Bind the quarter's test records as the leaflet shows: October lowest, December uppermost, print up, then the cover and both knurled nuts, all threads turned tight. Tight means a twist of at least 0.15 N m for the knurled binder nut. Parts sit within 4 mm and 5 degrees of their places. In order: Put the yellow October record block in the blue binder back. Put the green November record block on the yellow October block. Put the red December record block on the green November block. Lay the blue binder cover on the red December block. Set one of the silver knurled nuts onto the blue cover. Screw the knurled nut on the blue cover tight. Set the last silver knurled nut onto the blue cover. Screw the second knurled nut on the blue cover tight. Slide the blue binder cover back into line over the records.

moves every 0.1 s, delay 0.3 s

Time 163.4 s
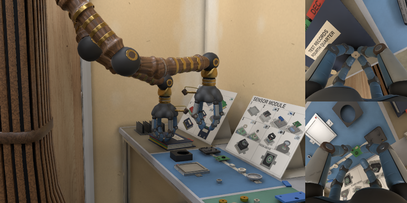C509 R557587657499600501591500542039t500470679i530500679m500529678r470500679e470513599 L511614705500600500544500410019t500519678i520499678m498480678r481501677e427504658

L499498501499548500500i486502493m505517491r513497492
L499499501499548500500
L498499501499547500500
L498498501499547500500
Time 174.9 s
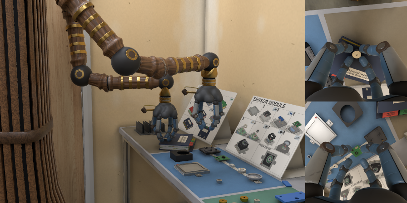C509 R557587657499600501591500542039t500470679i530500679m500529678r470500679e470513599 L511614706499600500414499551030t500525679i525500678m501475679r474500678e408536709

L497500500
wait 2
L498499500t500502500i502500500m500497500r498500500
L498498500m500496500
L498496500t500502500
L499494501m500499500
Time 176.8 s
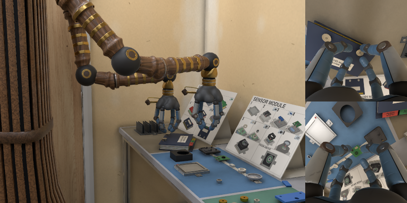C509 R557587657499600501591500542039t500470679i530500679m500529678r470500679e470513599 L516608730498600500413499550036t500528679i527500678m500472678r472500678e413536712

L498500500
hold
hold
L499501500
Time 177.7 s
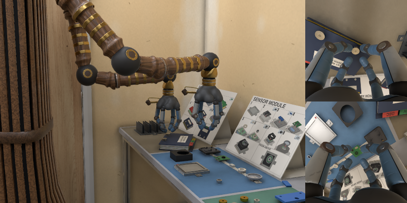C509 R557587657499600501591500542039t500470679i530500679m500529678r470500679e470513599 L516609733499600500413499549036t500528679i527500678m500472678r472500678e414535712

L499507500
L499505500
hold
hold
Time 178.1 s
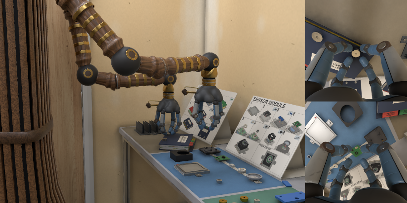C509 R557587657499600501591500542039t500470679i530500679m500529678r470500679e470513599 L517613733499600501413499549036t500528679i527500678m500472678r472500678e415535712

Lt500498501i498499501m500501501r502500501
L498500500500499500500t500496501i496499501m500503501r504500501
Lt500495500m500504500
L498501500500501500500t500494500i494500500m500505500r506500500
Lt500494500i494500500m500505500r506500500
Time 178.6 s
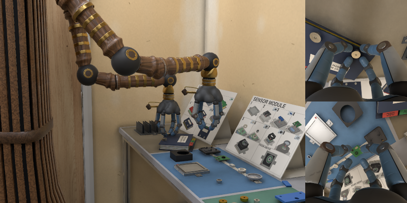C509 R557587657499600501591500542039t500470679i530500679m500529678r470500679e470513599 L517614733499600501413499549035t500528679i527501678m500473678r472500678e415535712

Lt500494499i494500499m500505500r506500499
Lt500499499i494500499m500505500r506500499
Lt500497498i497500498m500502499r503500498
L496502501500497500500t500489494i486500492m500513492r514500492
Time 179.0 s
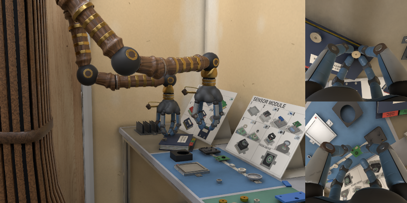C509 R557587657499600501591500542039t500470679i530500679m500529678r470500679e470513599 L517614733499600501413499549025t500521679i522500679m500477679r477500679e415535712

L492502501500493500500t500480489i475500484m500524485r525500484
L488501502500490501500t500477486i468500479m500531479r532501479e495501499
L484500502500487501500t500478487m499531480e492501499
L482500501500485500500m498531480
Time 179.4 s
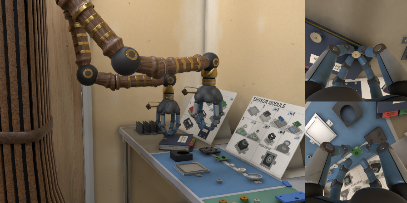C509 R557587657499600501591500542039t500470679i530500679m500529678r470500679e470513599 L517614733499600500413499549021t500520679i520500679m500479679r479500680e414536713

L482500500500483500500i470499480m497531480
L481500499499482501500i470498480
L481500497499482501500
L482500495500482501500i470496481m495531480r531504480e496492465
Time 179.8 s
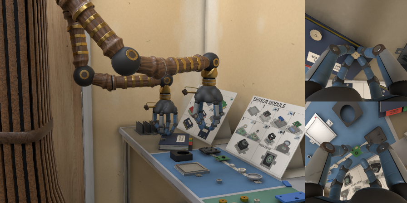C509 R557587657499600501591500542039t500470679i530500679m500529678r470500679e470513599 L512614733500600501405500531018t500517678i518501678m502480678r481498678e409537715

L483500494500482501500e500489458
L484500494500484501500t500480488i471494481m493531480r531506480e502489464
L486500495500486501500e503488468
L489500496500488501500i471492481m492531480e506489472
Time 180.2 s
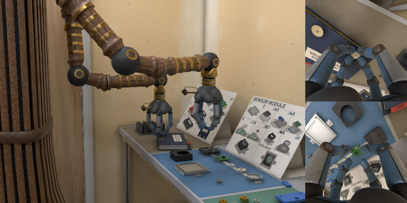C509 R557587657499600501591500542039t500470679i530500679m500529678r470500679e470513599 L504614733500600500400500505017t500517678i518503678m504480678r481497678e404535705

L491500497500491501500e507491479
Le506495489
L498500499i472491481m491531479
hold
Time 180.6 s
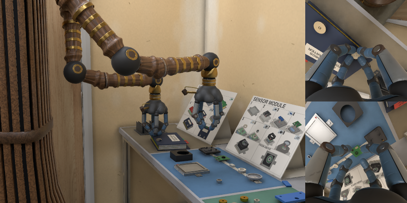C509 R557587657499600501591500542039t500470679i530500679m500529678r470500679e470513599 L499614730499600499401499486017t500516678i517503678m503480678r481499678e404530690

hold
L500500500500507500500i473490481m490532479
L500500500500515500500e502502507
L500500501499518500500e505500503
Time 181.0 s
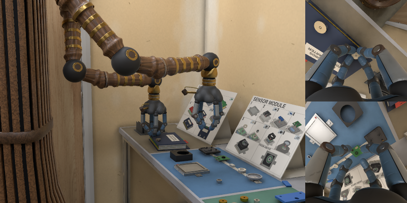C509 R557587657499600501591500542039t500470679i530500679m500529678r470500679e470513599 L498614730499600500402499481016t500516678i516502678m503479678r480501678e404529686

L500500501499518500500t500482489i474492482r532499479
L500500501500518500500e503502504
L500500501500517500500i475494484m496532479r532495480e506500499
L501500502499510501500i476496484m498532479r532492479
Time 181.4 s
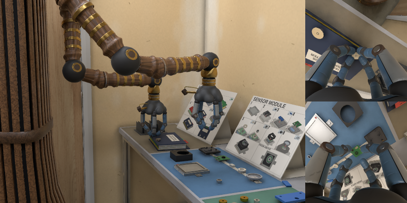C509 R557587657499600501591500542039t500470679i530500679m500529678r470500679e470513599 L498614730499600500400499495017t500516678i516500677m500479678r480503679e404529687

L501500502
L501500502500501500500i477499485m502532479r532488479
hold
Li477500485m503532479r532486479
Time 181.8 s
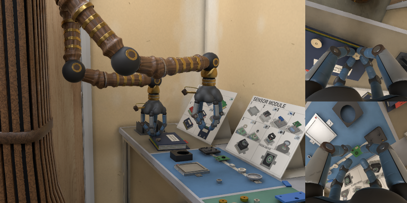C509 R557587657499600501591500542039t500470679i530500679m500529678r470500679e470513599 L497614729499600500402499520017t500516678i514497677m495479678r480508678e404529687

L499500501
Lt499483490i477501485r532485479
Lt499483490i478502485m504533478r532484478
hold
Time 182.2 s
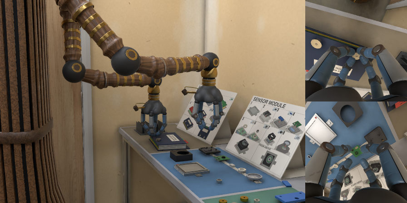C509 R557587657499600501591500542039t500470679i530500679m500529678r470500679e470513599 L497614729499600500402499522017t500516678i514497677m495479678r480507678e403529687

L499499501500500500500t499484490i478503485m505533478r532483478
Lt499484490r532482478
Lt499484490
Lt498484490i478503485r533482477
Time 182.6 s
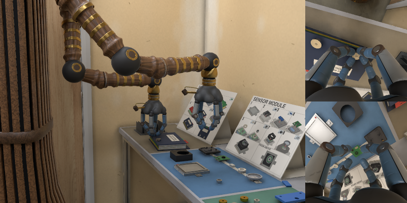C509 R557587657499600501591500542039t500470679i530500679m500529678r470500679e470513599 L497614729499600500402499522017t500516678i514497677m495479678r480506678e403529687

Lt498485491i479503486m504533479r532484478
L499500500t499493496i489502494m502517491r517494491
Lt500501500i500499500m500501500r500501500
Li501500500m500499500r499500500
Lt500501500i502500500m500498500r499499500
Lt500501499i502500499r498498499
Lt500503500i503500500m500497500r497499500
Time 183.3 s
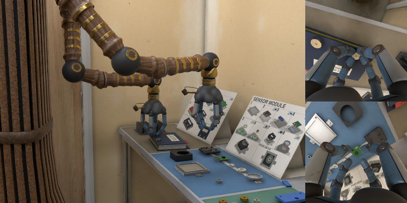C509 R557587657499600501591500542039t500470679i530500679m500529678r470500679e470513599 L497614729499600500402499521020t500517678i516498678m496478679r479507679e403529687

Lt500507500i506501500m502495500r495496500
Li507501501m504494500r495495500
Lm505494501r495494501
Lt500501501i503501501m504495501r496494501
Lm503497501
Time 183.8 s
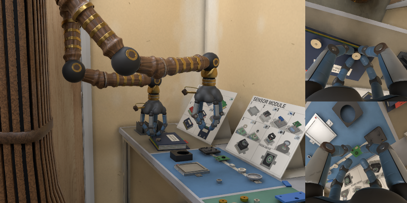C509 R557587657499600501591500542039t500470679i530500679m500529678r470500679e470513599 L497614729499600500402499522026t500521678i519498677m496475678r476506678e403529687

Li501501501r498497501
hold
Lm501499501r500499500
Lm500499501
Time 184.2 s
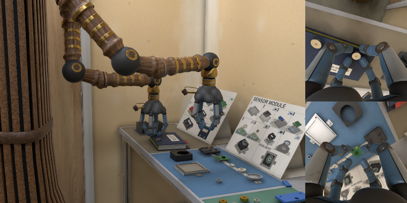C509 R557587657499600501591500542039t500470679i530500679m500529678r470500679e470513599 L497614729499600500402499522034t500525679i524499678m501471678r472498679e403529687

L500500501t500501500r500500501
L502501502m500500501r501502500
L503501503i501500500m499499501
L502501503m499499501r501502500
L501501502m498498501
Lm498498502
Lm497498502
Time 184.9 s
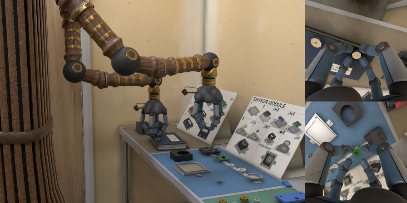C509 R557587657499600501591500542039t500470679i530500679m500529678r470500679e470513599 L498614730499600500402499522034t500525679i525501679m502472678r473499679e404529688

hold
Lt500499499m497499501
Lt500495500i496500500m498504500r505500500
L499502501500499501500m499505500
Lt500496500i495500500m499505500r505499500
L499502501500500500500t500501499i495500500m499505500r505500500
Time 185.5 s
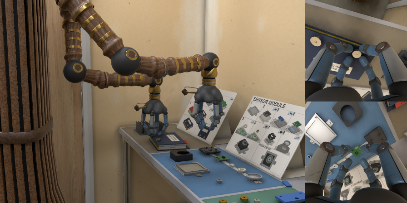C509 R557587657499600501591500542039t500470679i530500679m500529678r470500679e470513599 L499614730499600500402499522032t500525679i525500679m501473679r474501679e404529688

Li495500500m500505500r505500500
Li499500500m500505500r505500500
Li500500499m500505500r500500499
Lm500505500
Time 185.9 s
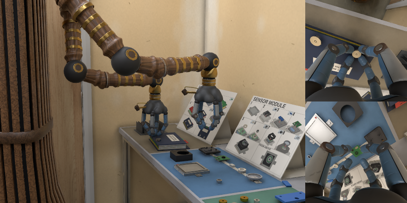C509 R557587657499600501591500542039t500470679i530500679m500529678r470500679e470513599 L499614730499600500402499521025t500523679i521500679m500478679r479500679e405529688

L498503500500502500500t500496498i491500496m500507496r509500496
L498503501500504500500t500487494i479499489m500517489r521499489
L497503501500511501500t500480489i469499481m500527481r531499481
L498502501500522501500t500480488i468500479m500528480r532500479e502502506
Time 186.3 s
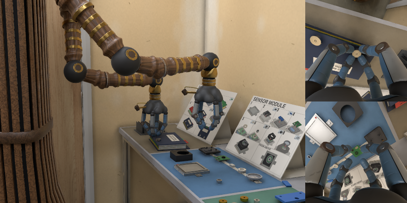C509 R557587657499600501591500542039t500470679i530500679m500529678r470500679e470513599 L499614730499600500402499521021t500524679i522501679m500483679r480501679e405529688

L498502501499529500500i469501480e504499499
L498502501499530500500t500482489i469503480m502528480r531498479e503499499
L498502501500523500500i470505480e503500501
Li470508481m506528481r531494480
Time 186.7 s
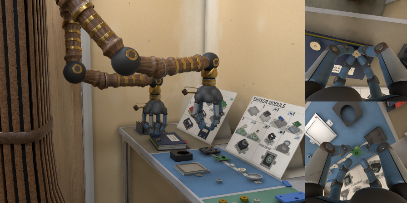C509 R557587657499600501591500542039t500470679i530500679m500529678r470500679e470513599 L499614730499600501408499539017t500521677i519498678m499485678r483501678e404530690

hold
Li471511481m508528481r531491480
L499500501500500500500
hold
